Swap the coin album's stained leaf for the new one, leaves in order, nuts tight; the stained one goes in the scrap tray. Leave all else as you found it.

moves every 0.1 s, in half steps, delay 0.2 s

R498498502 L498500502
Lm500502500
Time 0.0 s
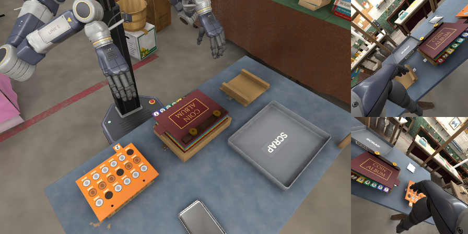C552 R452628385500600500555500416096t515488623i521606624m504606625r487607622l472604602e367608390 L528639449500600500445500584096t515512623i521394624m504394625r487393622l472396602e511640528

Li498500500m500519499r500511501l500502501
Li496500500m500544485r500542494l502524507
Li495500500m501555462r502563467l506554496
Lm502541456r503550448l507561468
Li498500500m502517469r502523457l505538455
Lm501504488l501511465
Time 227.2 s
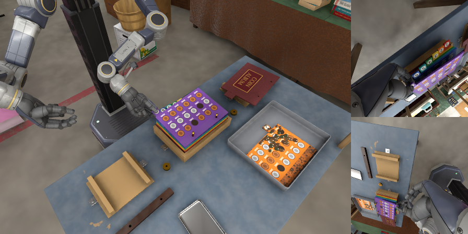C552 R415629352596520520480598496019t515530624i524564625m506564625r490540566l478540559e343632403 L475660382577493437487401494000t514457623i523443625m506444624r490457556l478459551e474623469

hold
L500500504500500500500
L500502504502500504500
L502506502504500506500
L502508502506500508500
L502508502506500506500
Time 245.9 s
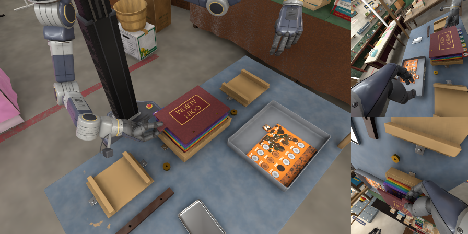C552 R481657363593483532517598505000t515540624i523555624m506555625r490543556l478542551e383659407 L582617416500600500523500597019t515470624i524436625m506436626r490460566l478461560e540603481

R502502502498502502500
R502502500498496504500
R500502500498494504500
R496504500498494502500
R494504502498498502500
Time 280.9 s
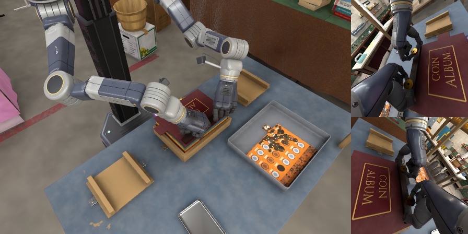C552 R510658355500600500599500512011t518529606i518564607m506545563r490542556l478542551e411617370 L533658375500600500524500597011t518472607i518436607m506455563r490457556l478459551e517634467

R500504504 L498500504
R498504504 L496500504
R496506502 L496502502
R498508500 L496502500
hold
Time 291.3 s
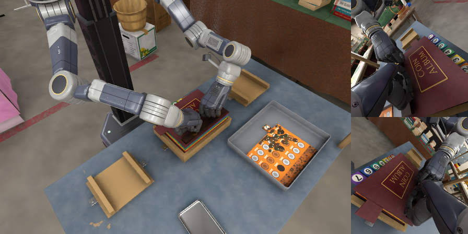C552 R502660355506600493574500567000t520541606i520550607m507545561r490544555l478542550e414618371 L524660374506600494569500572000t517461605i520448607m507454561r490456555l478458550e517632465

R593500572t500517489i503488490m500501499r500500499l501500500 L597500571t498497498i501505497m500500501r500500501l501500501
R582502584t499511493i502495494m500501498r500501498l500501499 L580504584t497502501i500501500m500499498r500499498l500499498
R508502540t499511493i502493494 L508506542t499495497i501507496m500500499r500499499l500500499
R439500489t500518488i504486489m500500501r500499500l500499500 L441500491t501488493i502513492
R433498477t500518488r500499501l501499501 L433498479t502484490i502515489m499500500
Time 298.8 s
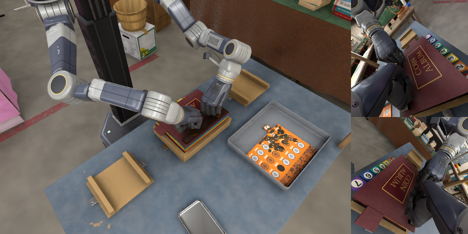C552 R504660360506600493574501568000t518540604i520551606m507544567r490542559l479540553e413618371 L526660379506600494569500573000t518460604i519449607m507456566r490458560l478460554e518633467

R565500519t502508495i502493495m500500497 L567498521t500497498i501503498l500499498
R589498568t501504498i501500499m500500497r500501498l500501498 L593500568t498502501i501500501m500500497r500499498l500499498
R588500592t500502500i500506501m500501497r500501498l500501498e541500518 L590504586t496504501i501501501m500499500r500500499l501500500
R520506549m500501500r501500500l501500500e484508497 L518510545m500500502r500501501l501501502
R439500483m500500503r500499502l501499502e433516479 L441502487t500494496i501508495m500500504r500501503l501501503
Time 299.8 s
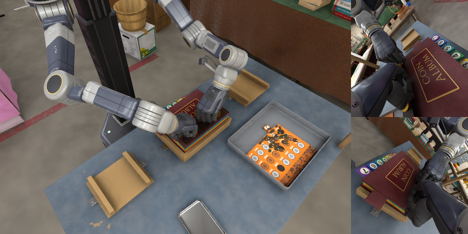C552 R500660351507600493574500567000t518541604i520551606m507544566r490542559l478540553e412616370 L522660370507600494569500572000t517459604i520449606m507456566r490458558l478459553e516630461

R591502594t500504498i500504499m500500497r500501498l500501498 L600504591t501491492i503515491m500500497r500499498l500499498
R518508547t500499501i500505501m500501497r500501498l500501498e484512497 L532516549t501496495i503510495m500499497r500499498e510524534
R439502485t499498501m500501500r499500500l501500500e429516477 L447506484t500500498i501504498r500499498l500499498e486516499
R408498452i499502501m500500503r500499502l501499502e429514479 L411496434t500503500i501500500
R424496454t501506497i501494497m500499505r500499504l501498504e457504488 L428494421t500502500i501499500m500500502r500501501l501501501
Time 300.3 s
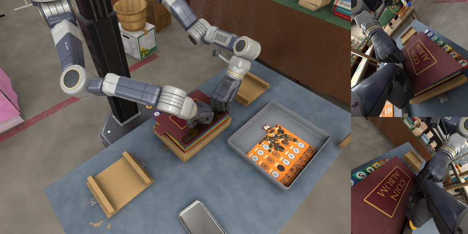C552 R512661365505600492573502568000t518539604i521553606m507545561r490543555l478542550e421616373 L535661383506600493568501573000t518458605i519449607m507455561r490456555l478457550e520632469

R463496474t500500502i499501502m499499511r500498510l501497509e486498495 L504496466m500501504r500502503l501502503
Ri498502502 L575500526m500501505r500502504l501502504
Rt499499502r500499506l500499505 L598502573t499496497i501507495m500501505r500501504l501501504
R512500509t499501501i499500500m500500502 L595506594t497500498i502513492m500500501r500499500l500500501
R531502523t500502500 L518516551m500500497r500499498l500499498
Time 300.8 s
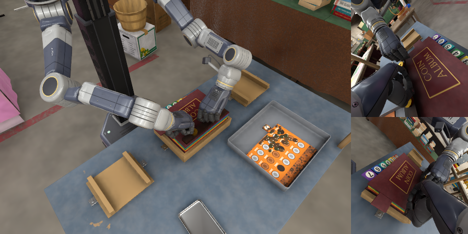C552 R498660355507600493574500567000t518539606i520554608m506544573r490541565l479539559e409618370 L526659373506600493570500572000t523452602i520441609m507456565r490458558l478459553e517627461

R535500530t501502498i501498498r500500499l500501499 L441504487t501490495i503517488m500500497
R498498504t502509493i502491493m500500497r500500497l501501498 L417498440t502487493i505517487m500499498
R463496476t502515489i503486489l501500497 L440496427t502486493i504517488
R467498476t502514491i503488491m500500497r500500497l501500497 L506496466i504517488r500499499
Rt502510494i502491494m500500497r500500497 L569498523t502485492
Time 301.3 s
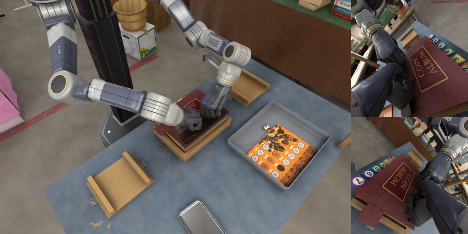C552 R502660358505600493574501568000t518541604i519553606m506544572r490541564l479539558e413618370 L524661374506600494569500573000t518458602i519448607m507455563r490458557l478458551e517632465

R502500504t501505497i501495497m500500497r500500497l501500498 L595500570i504518487
R508496506t501500500i501500500m500500497r500500497l500500498 L603500595t499493493i503516490m500499497r499499498l500499498
R510474500t500499501i500501501m500500497r500500497l500500498 L555486567t496497496i502511494e526508539
R507448488m500500497r500501498l500501498 L515454521498500502500t499490491i503516490m500500498
R519436471m500501499l500501499 L493436478502512500500t500485489i504517488m500501501r500500501l500500501
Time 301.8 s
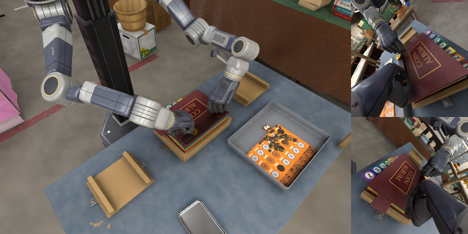C552 R499659356506600493574500568000t518541605i520553607m506544568r490540560l479539555e410618370 L536659384507600494569500573000t521457605i519448607m507454562r490456555l478458550e520630467

R534438464t501507496i501494496m500500501r499501501l500501500 L500434456502522498500
R527460477t502514491i503487491m500500501r499501500 L505458470l501501501
R512486495t502516489i503485489m500500499r500501499l500501499 L504486494500504500500t500484489
Rt502512493i503489493m500500497r500501497l500501498 Lm500500501
Rt501507496i502493496 Lt500486490i504515489m500499500r500500499l500500499
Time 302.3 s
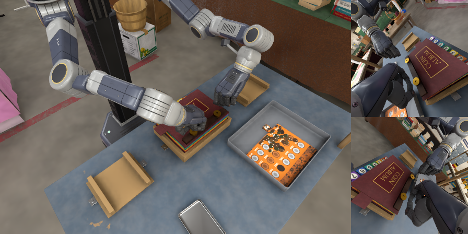C552 R505646349506600493574500568000t518541605i519553607m506544567r490541559l478541553e420607370 L537646377506600494576499565000t521458605i519449607m507455562r490456556l478458551e523617460

Rt501503498i501497498m500500497r500501498l500501498 Lt499491494i503511493m500499498r500499498l500499498
Rt500499500i500501500m500501497r500501498l500501498 Lt498496497i501506496
R498500502m500501500r500501500l501500500 Lt498501499i501501499m500499498r500499498l500499498
Rm500500503r500499502l501499502 L500502504t497503500i500500499m500501501r500500501l500500501
Rt500503499i500497499m500499505r500499504l501498503 Lt498502500m500502504r500501503l501502503
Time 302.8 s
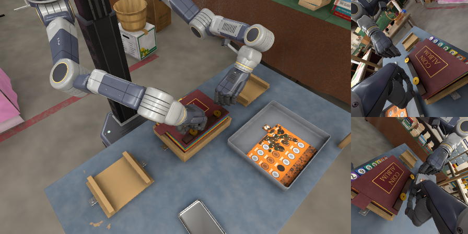C552 R506646349506600493574501568000t518541605i520553607m506545562r490543555l478542550e420607370 L538646378506600493576500565000t520458605i519449607m507454560r490456554l478457549e523617460

Rt502510495i502490494l500499503 Li500500499m500502506r500502504l501502504
Rt502516490i503485489m500500501r500500501l500500501 Lt500497498i501503498m499501505r500502504l501502504
Rt502511493i503489493m500500497r500501497l500501498 Lt501490494i502510494
R490496504t502507495i502493494m500500498r500500498l500500499 L498494510t501493496i502507495m500500502r500500502
R476490507t499494502i499507501m500500502r500499502l500499501 L497488524t499507503i499491501m500501503r500500502l501501503
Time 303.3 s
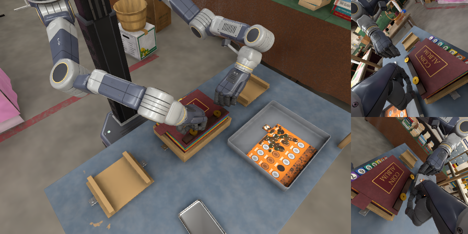C552 R506646350506600493574501568000t518543604i519552606m506544566r490542559l478541554e420607370 L538647378506600493576500565000t518460604i520448607m506456566r490458559l478460553e523617460

R456480508t498476504i497524503m500500508r500499505l501498506e455504486 L496480546t497522505i495475504m500500506r500500504l501501504
R435470513t496471504i496529503m500501506r500497505l500499504e435506481 L495470568t496527504i493470504m500500506r500502506
R421462516t498478502m500499505r500498504e425508484 L496462580t498520502i495479501m500500505r500502504l500500502
R415462516t500490500i499509500m500500504r500499503l500500502 L496460586t500510499i498491499r500501503l500500502
R415462514t501497500i500501500m500500503 L498460588i499498499r500500501
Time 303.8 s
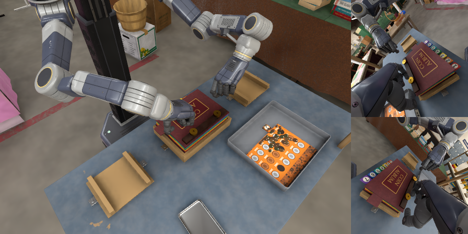C552 R495641351506600493574501568027t515519608i516577609m506544571r490540563l478539557e410608367 L538641389507600493576500565027t515482609i517423610m506456573r490460564l479461558e525623467

R415462514l501499502 L500462586t500501500e527506555
R417460514r500501501 L498462584t500499500i500501500e539490570
R419462514t500501500i500499500 L498460586e540484576
R431468513 L497466574e533480569
R450476508 L499476554t500499500i500501500e524480551
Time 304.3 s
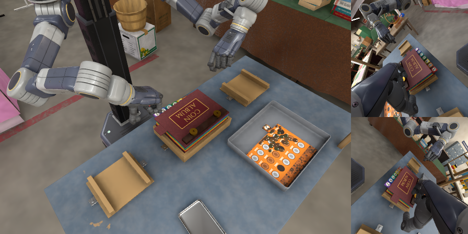C552 R472631355506600492574501568034t516513608i515581609m506544574r490540565l479539559e389611365 L537631412507600493576499565034t516487608i516419609m506457574r490460566l479461559e531627482

R470486505i500499500 L499486530e515484529
hold
R498498500 L500500502
hold
hold
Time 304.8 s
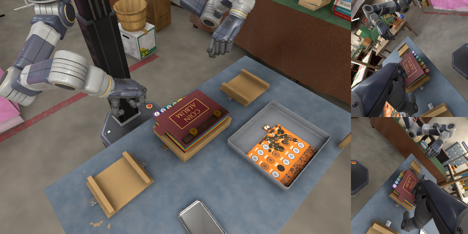C552 R462627356506600493574500568032t516514608i515580609m506544574r490540566l479539559e380611366 L537626422507600493576499565032t516486608i516420609m506457574r490460566l479461559e537624495

hold
hold
R502498502 L498498502
hold
hold
hold
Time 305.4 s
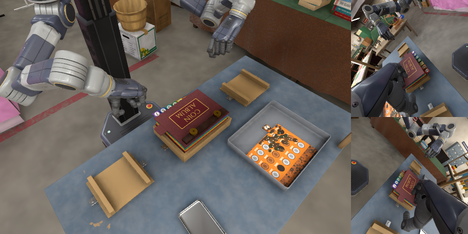C552 R462626356506600493574501568032t516514608i515580609m506544574r490540566l479539559e380611366 L537626422506600493576499565032t516486608i516420609m506457574r490460566l479461559e537624495

hold
hold
hold
hold
hold
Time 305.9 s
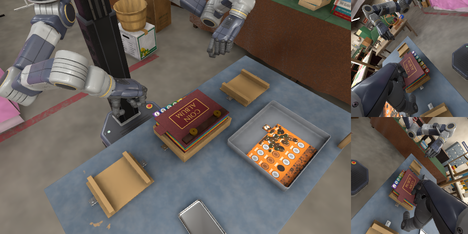C552 R462626356506600493574501568032t516514608i515580609m506544574r490540566l479539559e381611366 L537626422506600493576499565032t516486608i516420609m506457574r490460566l479461559e537624495

hold
hold
hold
hold
hold
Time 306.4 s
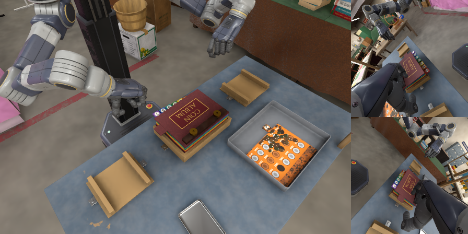C552 R462626356506600493574501568032t516514608i515580609m506544574r490540566l479539559e381611366 L537626422506600493576499565032t516486608i516420609m506457574r490460566l479461559e537624495

done
